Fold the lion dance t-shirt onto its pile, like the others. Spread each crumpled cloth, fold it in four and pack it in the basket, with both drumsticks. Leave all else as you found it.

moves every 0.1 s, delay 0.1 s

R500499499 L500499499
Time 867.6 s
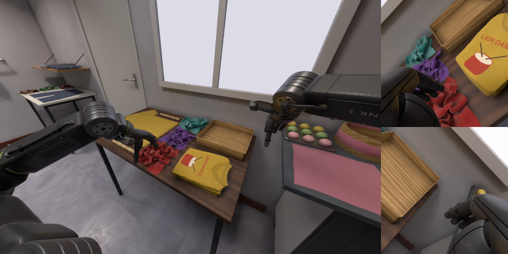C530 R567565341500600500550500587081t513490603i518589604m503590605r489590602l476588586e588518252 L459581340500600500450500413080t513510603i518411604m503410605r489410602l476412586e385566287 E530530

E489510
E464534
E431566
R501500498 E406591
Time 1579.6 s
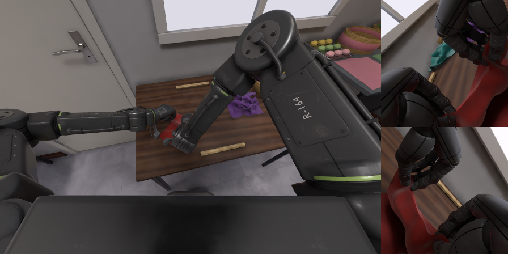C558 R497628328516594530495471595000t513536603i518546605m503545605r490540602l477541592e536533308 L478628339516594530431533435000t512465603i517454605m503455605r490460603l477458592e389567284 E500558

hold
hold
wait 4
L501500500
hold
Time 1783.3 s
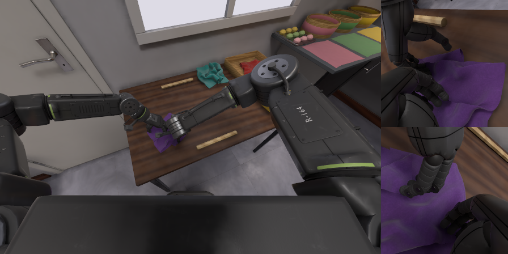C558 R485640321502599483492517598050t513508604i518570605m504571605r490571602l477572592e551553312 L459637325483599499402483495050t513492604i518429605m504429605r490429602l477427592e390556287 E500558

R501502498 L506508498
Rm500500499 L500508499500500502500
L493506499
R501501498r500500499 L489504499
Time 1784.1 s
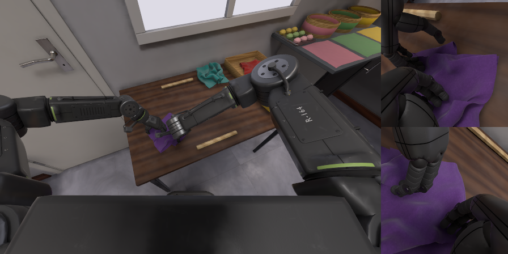C558 R485640321502599483492517598050t513508604i518571606m503571605r490571601l477572592e551553312 L456640325481598499402481495050t513492604i518429605m504429605r490429602l477427592e390558287 E500558

L484499499e494497493
L484500499
L484500500
R501501498i500500499m500501500 L484500500
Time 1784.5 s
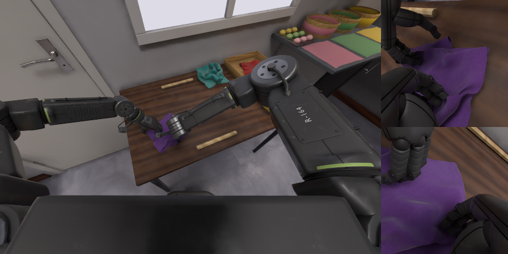C558 R485641322502599483492517598050t513508604i518570606m503570605r490571602l477572592e551554312 L451640325481598499402481495050t513492604i518429605m504429605r490429602l477427592e388558284 E500558

L484499499
R501502498 L484499499
L484499499
L485500499
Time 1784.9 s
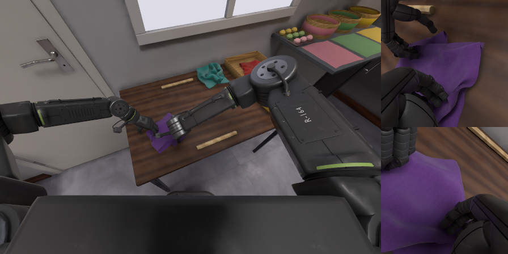C558 R485641321502599483492517598050t513508604i518571605m503570605r490571602l477572592e551554312 L446640325481598499402481495050t513492604i518429605m504429605r490429602l477427592e385557282 E500558

Ri500500501 L485500499
L485500499
L485499499
L484499499
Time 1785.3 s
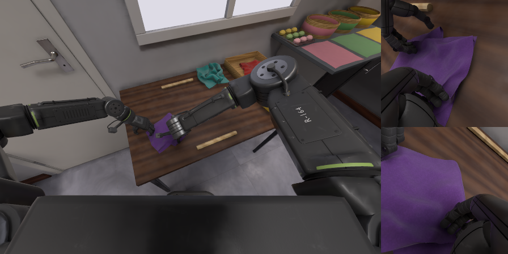C558 R485641321502599483492517598050t513508604i518571605m503571605r490571602l477572592e551554312 L441641325481598499402481495050t513492604i518429605m504429605r490429602l477427592e383558279 E500558

L484499499
L484500499
L485499499
L485499499
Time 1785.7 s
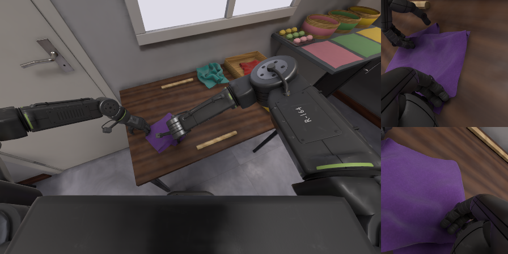C558 R485641322502599483492517598050t513508604i518571605m503571605r490571602l477572592e551554312 L436641325481598499402481495050t513492604i518429605m504429605r490429602l477427592e382558276 E500558

Rm499501501 L485499499
L485499499
L489499499
Ri501500500
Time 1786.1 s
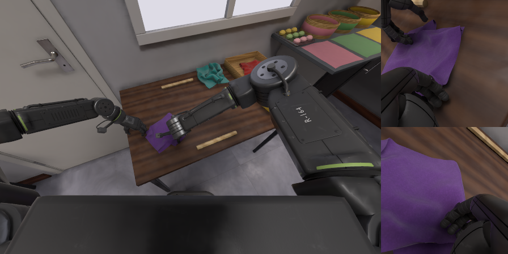C558 R485641322502599483492517598050t513508604i517571605m503571605r490571602l477572592e551554312 L431640325481598499402481495050t513492604i518429605m504429605r490429602l477427592e380558274 E500558

hold
Rm500501500
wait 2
L502494500500502500500
L503490500500505500500
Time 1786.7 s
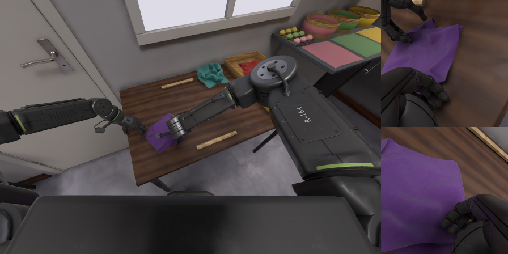C558 R485641322502599483492517598050t513508604i518571605m503570605r490571602l477572592e551554312 L430640325481598499402481495050t513492604i518429605m504429605r490429602l477427592e380558273 E500558

L505487500500506500500
Rm501502500 L507488500500506500500e503494506
L509491500
Rm500501501 L510494500
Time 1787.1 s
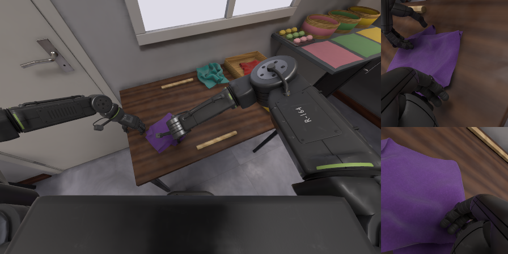C558 R485641322502599483492517598051t513508604i518571605m504571605r490571602l477572592e551554312 L431637325481598500402481501050t513492604i518429605m504429605r490429602l477427592e380557273 E500558

Rm500501501 L513496500
L515496500
Ri500500501 L518497499
L519497499
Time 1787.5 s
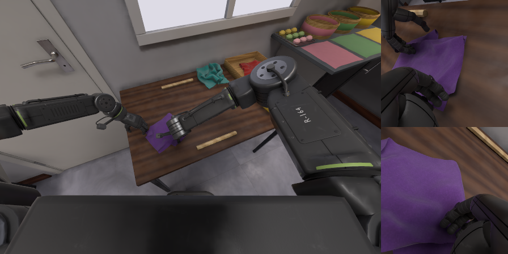C558 R485642322502599483492517598050t513508604i518571605m504571605r490571602l477572592e551554312 L434636326481598500402481502050t513492604i518429605m504429605r490429602l477427592e381556275 E500558

L520498498
L520499498
R501502499 L519500497
Ri500500499 L519501497
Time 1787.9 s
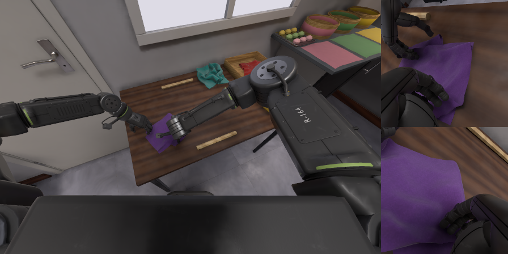C558 R485641322502599483492517598050t513508604i518571606m504571606r490571602l477572592e551554312 L440636325481598500402481502050t513492604i518429605m504429605r490429602l477427592e382556278 E500558

L518504496
L517506496
Rm500502500 L512509497
L507510498
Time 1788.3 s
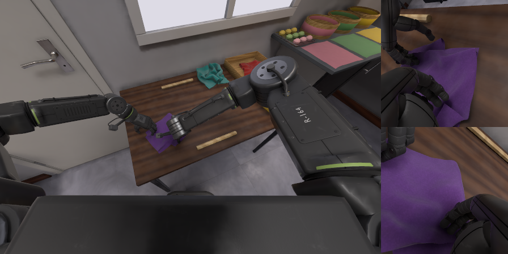C558 R485641322502599483492517598050t513508604i518570605m504570605r490571602l477572592e551554312 L446637324481598500402481502050t513492604i518429605m504429605r490429602l477427592e384557280 E500558

Ri499500500 L499510500
L493509502
L489506503e499500499
L486503503
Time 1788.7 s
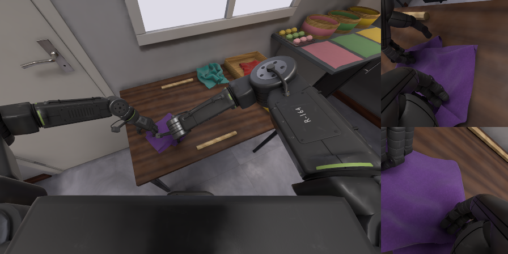C558 R485642322502599483492517598050t513508604i517571605m503571605r490571602l477572592e551554312 L445640324481598500402481502050t513492604i518429605m504429605r490429602l477427592e385558281 E500558

L485501503
L484500503
L484500503
Ri500500501 L484499503
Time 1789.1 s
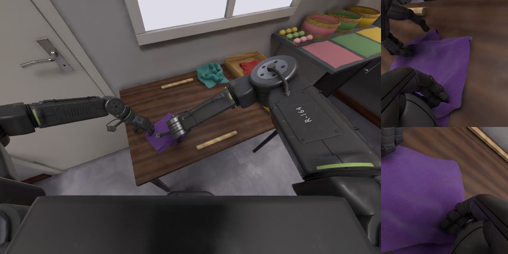C558 R485641322502599483492517598050t513508604i517571605m503571605r490571602l477572592e551554312 L441640326481598500402481502050t513492604i518429605m504429605r490429602l477427592e384558280 E500558

L484499503
L484499503
L484500503
Ri501500500 L484500503
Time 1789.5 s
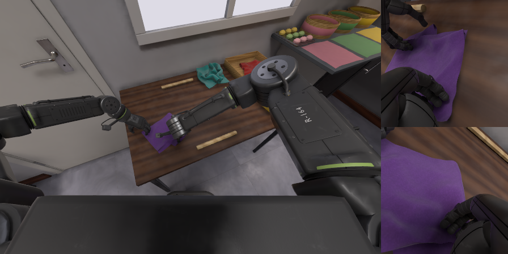C558 R485641322502599483492517598050t513508604i517570606m503571605r490571602l477572592e551554312 L436640327481598500402481502050t513492604i518429605m504429605r490429602l477427592e383558278 E500558

L484500503
L484499503
R501502498m499501501r499501499 L484499503
L484499503
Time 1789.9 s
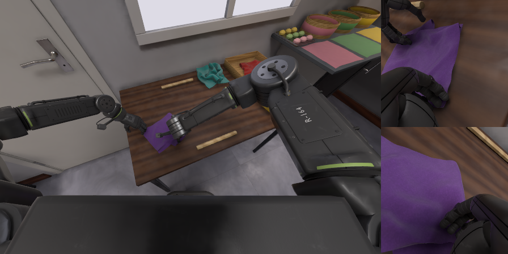C558 R485641322502599483492517598050t513508604i518570606m504571605r490571602l477572592e551554312 L431641328481598500402481502050t513492604i518429605m504429605r490429602l477427592e382558276 E500558

L485499502
Rr500500501 L485499502
L489499501
Ri500501499m500501500
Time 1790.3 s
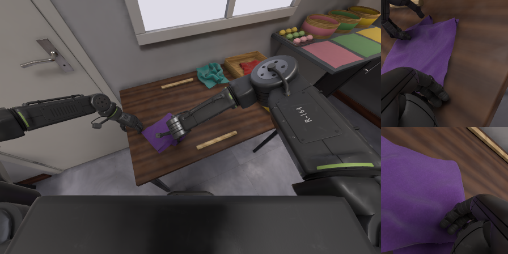C558 R485641322502599483492517598050t513508604i518570606m503571606r489572602l477572592e551554312 L426641329481598500402481502050t513492604i518429605m504429605r490429602l477427592e381558275 E500558

Rr501499500
hold
hold
R501495499499498500500e505502500 L502493500501499500500
R501489499499497500500e510503500 L503488500
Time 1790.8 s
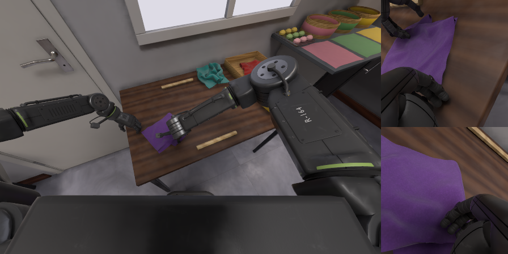C558 R485641321502599483492517598051t513508604i518571605m503571605r490571602l477572592e551554312 L425641329481598500402481502050t513492604i518429605m504429605r490429602l477427592e380558274 E500558

R501486499500495500500e512502500 L505483499500497500500e498490498
R501487499500493501500i500499501e510497500 L507483498500497500500
R501490498500491501500m500499500e509495500 L510485498500495500500
R501494497500490501500e508495500 L512488498500494500500
